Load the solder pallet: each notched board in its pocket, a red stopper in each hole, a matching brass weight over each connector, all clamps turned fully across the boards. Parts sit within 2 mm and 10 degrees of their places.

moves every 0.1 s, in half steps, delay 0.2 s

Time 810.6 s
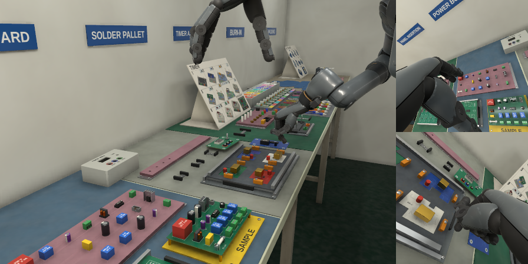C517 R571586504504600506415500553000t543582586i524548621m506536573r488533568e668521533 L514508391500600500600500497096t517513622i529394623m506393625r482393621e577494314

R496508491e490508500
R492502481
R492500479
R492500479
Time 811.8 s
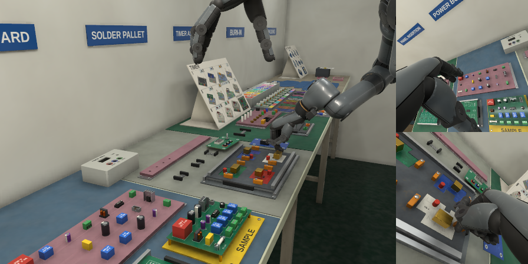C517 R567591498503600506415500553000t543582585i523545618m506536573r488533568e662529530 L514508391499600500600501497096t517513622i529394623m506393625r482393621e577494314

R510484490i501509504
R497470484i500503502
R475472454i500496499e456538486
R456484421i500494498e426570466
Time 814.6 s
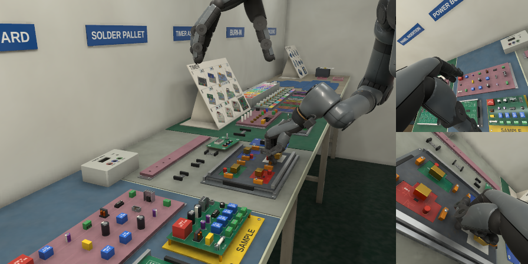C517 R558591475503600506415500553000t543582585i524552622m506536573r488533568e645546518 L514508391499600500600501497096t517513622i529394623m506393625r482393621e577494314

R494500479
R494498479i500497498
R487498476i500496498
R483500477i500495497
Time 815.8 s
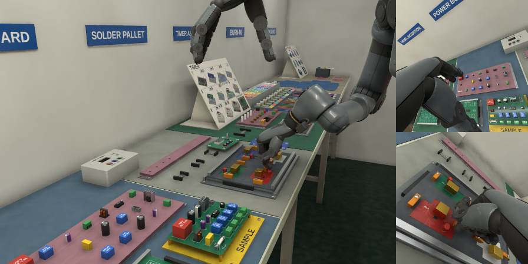C517 R551591466503600506415500553000t543582585i524547620m506536573r488533568e637551511 L514508391499600500600501497096t517513622i529394623m506393625r482393621e578494314

R473472454i500499499
R456482421i499492496
R446496405i499491496
R447508409e426510427
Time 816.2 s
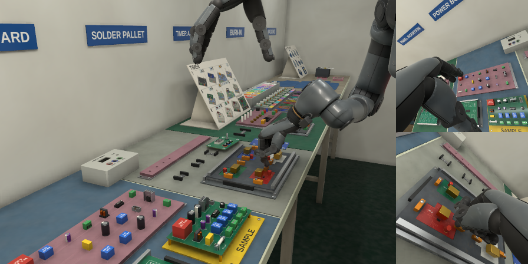C517 R550586460503600506415500553000t543582585i524558624m506536573r488533568e633553507 L514508392500600500600501497096t517513622i529394623m506393625r482393621e577494314

R466520441i500497499
R487526478
R499524496i500499500
R503516504
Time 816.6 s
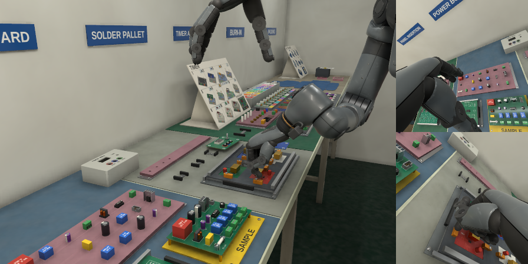C517 R539587443504600507415500553000t543582586i524549621m506536573r488533568e618556493 L513508391500600501600500497096t517513622i529394623m506393625r482393621e577494314

R508510511
R511504516
R512500518
R513500522
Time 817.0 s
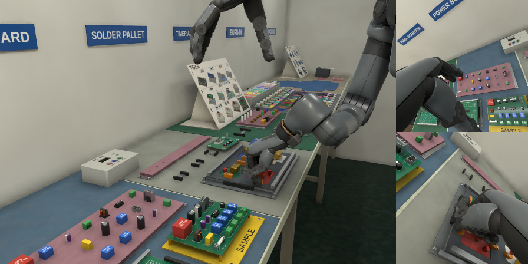C517 R540591443503600506415500553000t543582586i524549621m506536573r488533568e620556493 L514508391500600500600500497096t517513622i529394623m506393625r482393621e577494314

R509500527
R503502524
R496504519i501505502
R493504516i501509504
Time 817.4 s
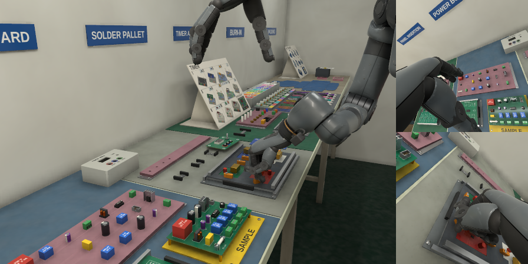C517 R542591446503600506415500553000t543582586i523545619m506536573r488533568e623556496 L514508391500600501600500497096t517513622i529394623m506393625r482393621e577494314

R494504511i501513506
Ri501515506
hold
Ri501515506
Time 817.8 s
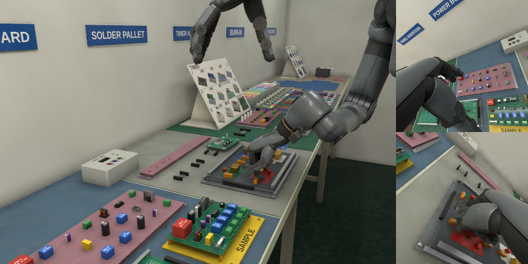C517 R541591448503600506415500553000t543582586i523545619m506536573r488533568e623556498 L514508391500600501600500497096t517513622i529394623m506393625r482393621e577494314

Ri501515506
R505504503
R512498500
R506484501i501513504
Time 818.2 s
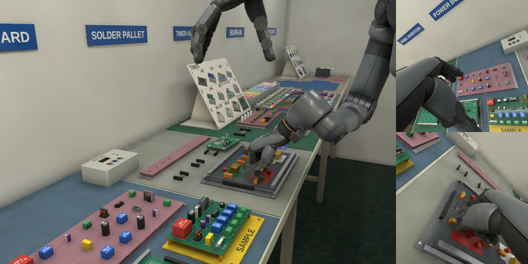C517 R542591448503600506415500553000t543582586i524547620m506536573r488533568e623556498 L514508391499600501600501497096t517513622i529394623m506393625r482393621e577494314

R481472506i501508501e477498498
R411478516i500500498e431490489
R356494522i499492496e402482479
R389510516i499492497e429484483
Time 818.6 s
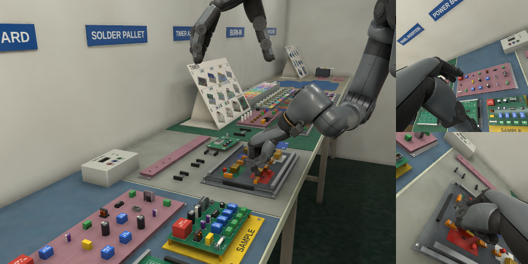C517 R539587449503600506415500553000t543582585i524558624m506536573r488533568e622556497 L514508392499600500600501497096t517513622i529394623m506393625r482393621e577494314

R456522505
R494522501i500498500
R505514503
R508508509i500499500
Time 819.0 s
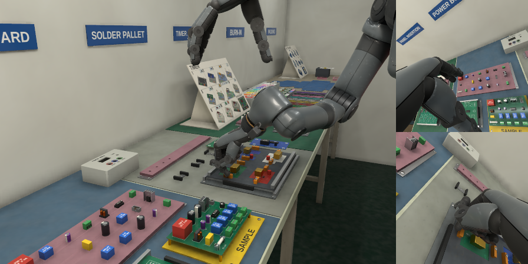C517 R520590452504600506415500553000t543582586i524549620m506536573r488533568e608553494 L513509391500600500600500497096t517513622i529394623m506393625r482393621e577494314

R511504516
R512502520
R513502522i500498500
R509502525
